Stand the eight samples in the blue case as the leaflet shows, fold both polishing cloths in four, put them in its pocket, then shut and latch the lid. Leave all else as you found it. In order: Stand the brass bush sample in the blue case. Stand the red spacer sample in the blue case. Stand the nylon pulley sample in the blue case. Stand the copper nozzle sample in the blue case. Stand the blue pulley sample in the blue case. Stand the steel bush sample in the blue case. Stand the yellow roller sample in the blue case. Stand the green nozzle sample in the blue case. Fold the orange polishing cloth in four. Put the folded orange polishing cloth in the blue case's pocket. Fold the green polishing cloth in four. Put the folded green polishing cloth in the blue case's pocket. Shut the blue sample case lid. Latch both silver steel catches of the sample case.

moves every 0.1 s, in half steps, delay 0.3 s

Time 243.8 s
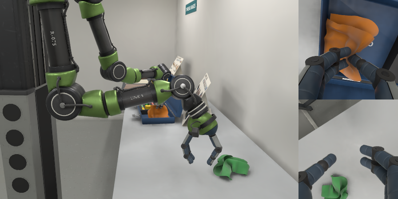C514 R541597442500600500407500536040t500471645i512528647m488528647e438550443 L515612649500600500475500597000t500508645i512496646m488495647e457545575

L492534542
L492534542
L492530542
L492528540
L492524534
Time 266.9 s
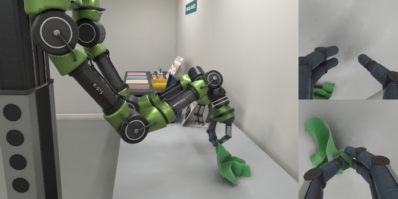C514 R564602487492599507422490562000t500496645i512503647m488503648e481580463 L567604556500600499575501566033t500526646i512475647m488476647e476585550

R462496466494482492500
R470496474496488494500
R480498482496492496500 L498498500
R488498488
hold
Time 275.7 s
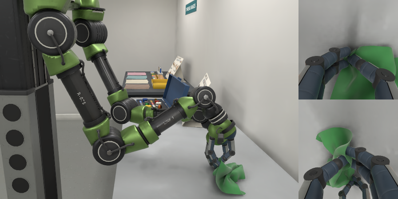C514 R562607460500600500402500521000t500496645i512502646m488503648e468588449 L569628498500600500600500497000t500507645i512496647m488495647e473585534

R514456518498490500500 L498418536500498500500
R514456518498490500500 L500418542
R512456520500490500500 L500420546500496502500
R512456522500490502500 L500420550502496502500
R510456524500492500500 L498420552502494500500
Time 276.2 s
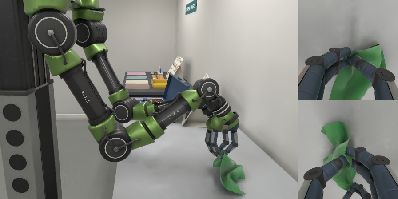C514 R565600463500600500401500515000t500496645i512502646m488503648e473586451 L569614503500600500600500498000t500507645i512496647m488495647e475584535

R510458526500494500500 L498422550
R508458528500494500500 L498422550500496500500
R506460528500494500500 L498422550500496500500
R506462526 L498428548500496502500
R504466524500496500500 L498436542500496502500
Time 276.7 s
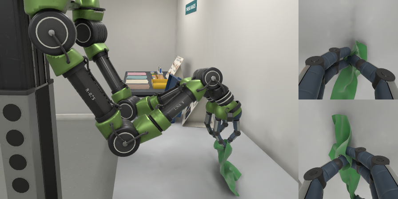C514 R567592468500600500400500510000t500496645i512502646m488503648e479582453 L569598513500600500600500501000t500507645i512496647m488495647e479582537

R504472518 L498450532
R502482512 L498464522
R500488506500498500500
hold
hold
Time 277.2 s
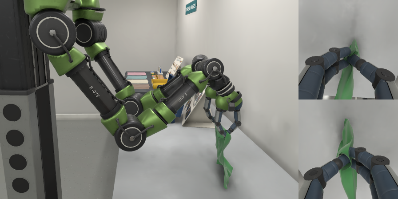C514 R569586472499600499400499507000t500496645i512502646m488503648e483580456 L569587520499600500600501503000t500507645i512496647m488495647e483580539

hold
R498500500
hold
hold
hold
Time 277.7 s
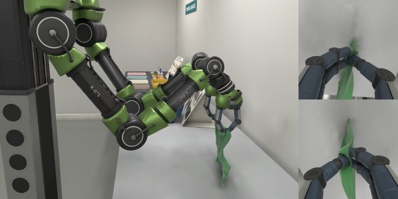C514 R569585473499600499400499506000t500496645i512502646m488503648e484579456 L569585521499600500600501503000t500507645i512496647m488495647e484579539

R498498500 L498496500
R498488500e502490500 L498488500e502490500
R498474500e502474500 L498474500e502474500
R498454500e504456500 L498454500e502458500
R498438500e506444500 L498438500e506446498
R496432500e506440502 L498434500e506440498
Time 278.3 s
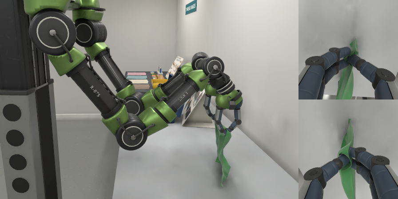C514 R569584473499600499400499506000t500496645i512502646m488503648e484578456 L569584521499600500600501503000t500507645i512496647m488495647e484578539

R496434500e506440500 L498434502e506440498
R498440500e502442500 L498440502e502442500
R498444500e502442500 L498444500e500444500
R498450500e498446498 L498452500e496446500
R498466500e496456498 L496466500e494458502
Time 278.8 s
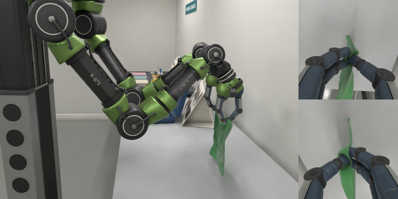C514 R569573473499600500400499506000t500496645i512502646m488503648e484567456 L570573521499600500600501503000t500507645i512496647m488495647e485567539

hold
hold
hold
hold
hold
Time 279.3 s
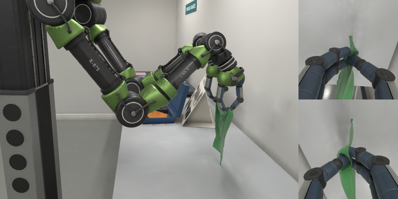C514 R569565473499600499400499506000t500496645i512502646m488503648e483559456 L569566521499600500600501503000t500507645i512496647m488495647e484560539

hold
hold
hold
hold
hold
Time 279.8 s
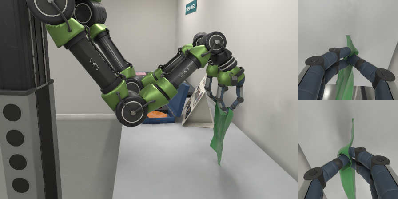C514 R569565473499600499400499506000t500496645i512502646m488503648e483559456 L569565521499600500600501503000t500507645i512496647m488495647e484560539

hold
hold
hold
hold
hold
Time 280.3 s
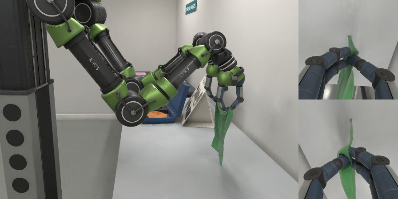C514 R569565473499600499400499506000t500496645i512502646m488503648e483559456 L569565521499600500600501503000t500507645i512496647m488495647e484560539

hold
hold
hold
hold
L498498500
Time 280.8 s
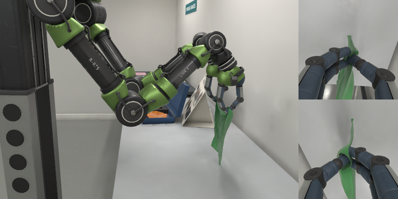C514 R569565473499600499400499506000t500496645i512502646m488503648e483559456 L569565521499600500600501503000t500507645i512496647m488495647e484560539

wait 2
R494502500 L496502500
R492508498 L492508500500498498500
R486520498 L484520500
R480530498502500498500 L478530500
R470538500 L468538500
R462544500 L462544500
R458546500 L458546500
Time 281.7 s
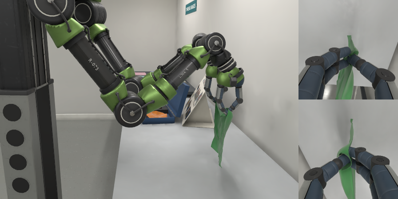C514 R568567473499600500400499506000t500496645i512502646m488503648e481561455 L568567521500600500600500504000t500507645i512496647m488495647e481561539

R454548500 L454546500
R452548500 L452546500
R452546500 L452546500
R452544498 L452546500
R450544498 L452546500
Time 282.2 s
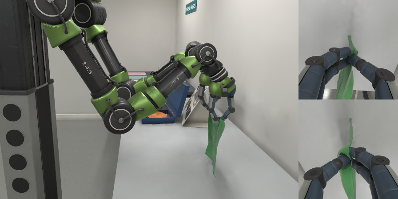C514 R560577473500600500400500506000t500496645i512502646m488503648e471567453 L560577521500600500600500504000t500507645i512496647m488495647e472567541

R450544498 L452544500
R450546500 L450544500
R452546500 L450544500
R452546500 L450544500
R450544500 L450544500
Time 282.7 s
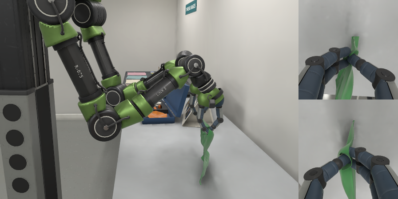C514 R551586473500600500400500506000t500496645i512502646m488503648e459571451 L552586521500600500600500504000t500507645i512496647m488495647e460571544

R450542500 L450542500500498498500
R448542500500500496500 L448542500500498496500
R446540500500500492500 L448540500500500492500
R444540500500500490500 L446540500500500490500
R444538498500500488500 L444538500500500488500
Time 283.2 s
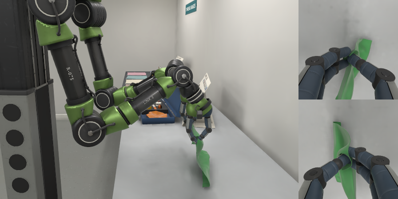C514 R542595473500600500400500506000t500496645i512502646m488503648e448574448 L542595521500600500600500505000t500507645i512496647m488495647e448574547

R444536500500500486500 L444538500500500486500
R444536500500500486500 L442538500500500486500
R442536500500500486500 L442536500500500486500
R442538500500500486500 L442536500500500486500
R442538498500500486500 L444536500500500486500
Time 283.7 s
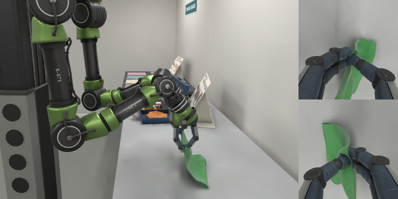C514 R531603473508600500401508507000t500496645i512502646m488503648e432576442 L532603521508600500600492505000t500507645i512496647m488495647e432576553

R444538500500498486500 L444538498500500486500
R444538500500498486500 L444538500500500486500
R444536500500500486500 L444536500500500486500
R446534500500500488500 L448534500500500488500
R452530500500500490500 L452530500500500490500
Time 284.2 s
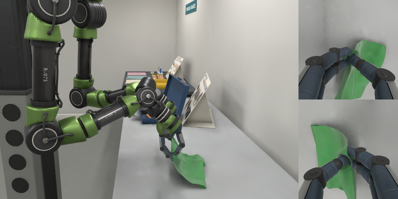C514 R520610473518598500402517506000t500496645i512502646m488503648e417574434 L521610521518598500598482505000t500507645i512496647m488495647e417574561

R464524500500500492500 L464524500500500492500
R474516500500500494500 L474516500500502494500
R486508500 L486510500
hold
hold
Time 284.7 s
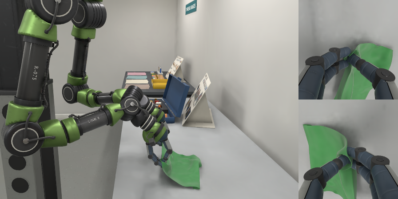C514 R511617473525597499403525506000t500496645i512502646m488503648e409571426 L512617522525597500597475505000t500507645i512496647m488495647e409571569

L498500500
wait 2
R496502500 L496502500
R492506500 L492504500
R486510500 L486510500
R482514500 L482514500
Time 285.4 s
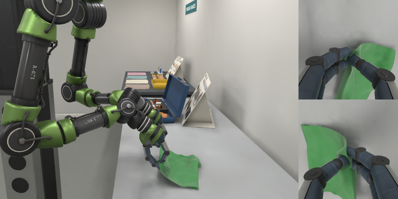C514 R510617473526597500404526506000t500496645i512502646m488503648e408571425 L510618522526597500596474504000t500507645i512496647m488495647e408571570

R480516500 L480516500
R480518498 L480516500
R478518500 L480516500
R480518500 L480518500
R484518500 L484520500
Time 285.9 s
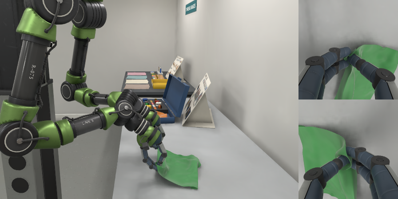C514 R507620473526597500404526506000t500496645i512502646m488503648e407570423 L507620522526597500596474504000t500507645i512496647m488495647e407570572

R490520500 L490522500
R498522500 L498522500
R506522500 L506522500
R512522500 L512520500
R514520500 L516520500
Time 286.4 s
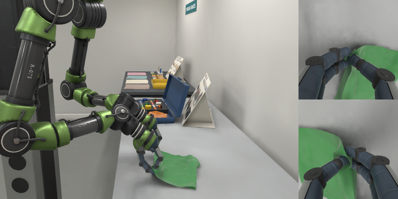C514 R504624473526597500404526506000t500496645i512502646m488503648e406569421 L505624522526597500596474504000t500507645i512496647m488495647e406569574

R514518500 L514518500
R512512500 L510514500
R506508500
hold
hold
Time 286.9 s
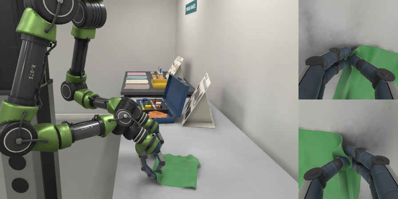C514 R507628473526597500404526506000t500496645i512502646m488503648e407570423 L507628522526597500597474504000t500507645i512496647m488495647e407570572

hold
R496500500 L496500500
R490500500 L490500500
R484498500500500502500 L484500500500498502500
R478498500 L478498500
R474498500500500504500 L474498500500500504500
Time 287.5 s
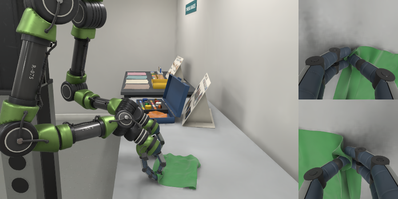C514 R507629473526597500404526506000t500496645i512502646m488503648e407570423 L507629522526597500596474504000t500507645i512496647m488495647e407570572

R472500500 L472500500
R472500500500500504500 L472500500500500504500
R472500498500500504500 L472500500500500504500
R472500500500500504500 L472498500500500504500
R474500500500500504500 L472500500500500504500
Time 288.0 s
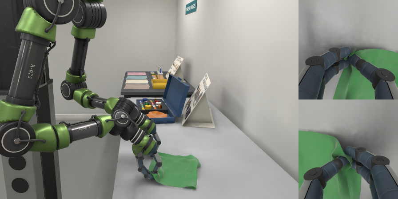C514 R502629473524597499403524506000t500496645i512502646m488503648e406569420 L502629522524597500597476505000t500507645i512496647m488495647e406569575

R476500500500500504500 L476500500500500504500
R482500500 L482500500
R488500500 L488500500
hold
hold
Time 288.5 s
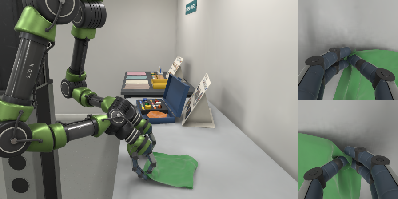C514 R497629473521598500403521507000t500496645i512502646m488503648e405568417 L498629522522598500598478505000t500507645i512496647m488495647e405568578

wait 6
Rt500518490i500486493m500484491 L500498500t500482490i500515492m500515492
R500498500t500505496i500498497m500496496 L500496500t500494495i500504496m500504496
Rt500490500i500511500m500510499 Lt500507499i500491499m500492499
R498496500t500485501i500515500m500514499 L498496500t500512501i500487500m500487500
R492496498t500483502i500516501m500515500 L494496502t500513502i500485501m500486501
R488496496t500490501i500510500m500510500 L488496504t500508502i500491501m500491501
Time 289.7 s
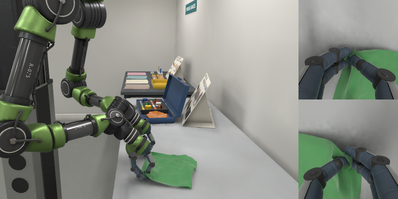C514 R496629473521598500402521507000t500495644i512504646m488505646e405568416 L497629522521598500598479505000t500508644i512495645m488494646e405567579

R480498494t500497500i500504500m500504500 L482496506m500497500
R472498490 L476496510i500500501
R464498486 L470496512t500499500i500501500
R458496484t500506498i500496499m500496499 L468492514
R458488484t500510497i500493498m500493498 L468484512
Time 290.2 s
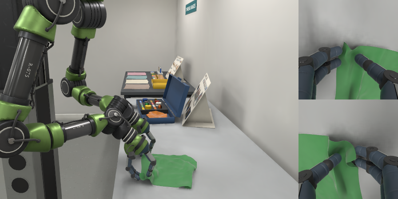C514 R494628473521598500402521507021t500480645i512519646m488519646e404567414 L494628523521598500598479505021t500520646i512481647m488482646e404566581

R460478486t500499500i500501500m500501500 L472474510
R472456490i500502501m500502501 L480458508
R486440496t500494502 L488446504
R494450498 L496454502
R498470500
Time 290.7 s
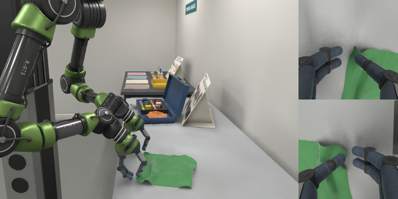C514 R486625470521598500403521507016t500483644i512517646m488517646e402563406 L489624525521598500598479505019t500519646i512482647m488482646e402563587

hold
hold
R500498500
hold
hold
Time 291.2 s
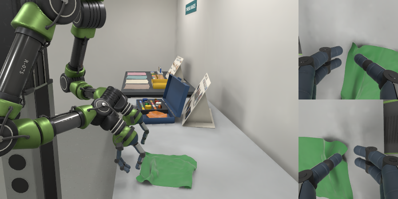C514 R485618470521598500402521506020t500481645i512518646m488518647e402562405 L488618525521598500598479505019t500519646i512482647m488482646e401563588

hold
hold
hold
L502500500
hold
L500500500
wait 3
R506500500500500502500t500494500i500507500m500507500 L506500498500500502500t500507500i500493500m500494500
R514500500 L514500496500502504500
R528502502500502506500 L530502490500504506500
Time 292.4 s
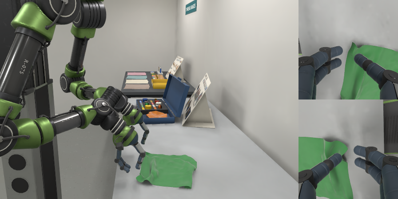C514 R485618470521598500402521507020t500481645i512518646m488518647e402562405 L488618525521598500598479505019t500519646i512482647m488482646e401563587

R540504504500502510500 L544504486500506508500
R556504506502504514500t500499500 L558504482500508512500
R566504506502504514500 L568504480502510514500
R572504504500506516500 L576504478502510516500
R574504504500506516500 L578504478500510516500
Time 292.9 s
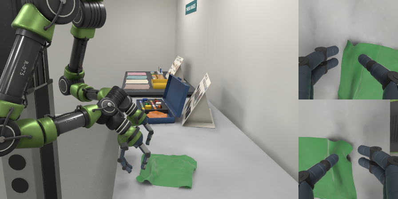C514 R491619470516599500402516508033t500475645i512525647m488525647e401565413 L494619523517599500599483502033t500526646i512476647m488476646e402566579

R576504504500506516500 L578504478500512516500
R574508504500506516500 L578506478500512516500
R570514504500504514500 L576512478500510514500
R566522504500504510500 L570520480500508510500
R556530502 L560530484500506506500
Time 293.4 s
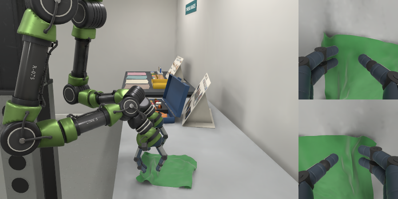C514 R505620471505600500401505512033t500475645i512525647m488525647e411572430 L509620518505600500600495494033t500526646i512475647m488476646e415573563

R544534502 L548534488500506502500
R530530500 L534530494
R518522500 L522522496
R510512500 L510514498
hold
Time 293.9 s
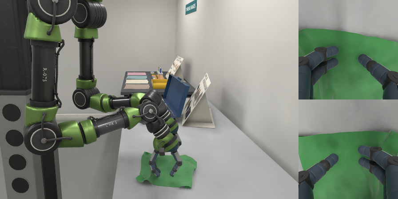C514 R516626471500600500401500514033t500475645i512525647m488525647e421575437 L521626515500600500599500490033t500526646i512475647m488476646e427575556

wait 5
R496498500 L496498500
hold
hold
hold
hold
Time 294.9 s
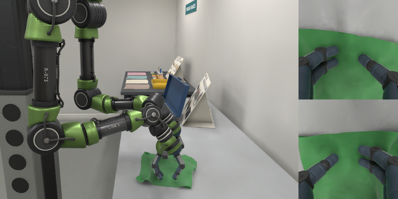C514 R518628471500600500401500514033t500475645i512525647m488525647e422575437 L523628515500600500599500489033t500526646i512475647m488476646e428575555

R498502500 L500500500
R498504500 L500504500
R498508500 L498508500
R498512500 L498510500
R498512500 L498510500
L498510500
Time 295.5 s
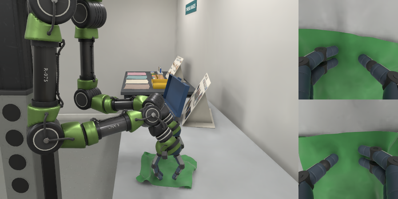C514 R517628471500600500401500514033t500475645i512525647m488525647e422575437 L523628515500600500599500489033t500526646i512475647m488476646e428575555

R500504500
hold
hold
R498502500
hold
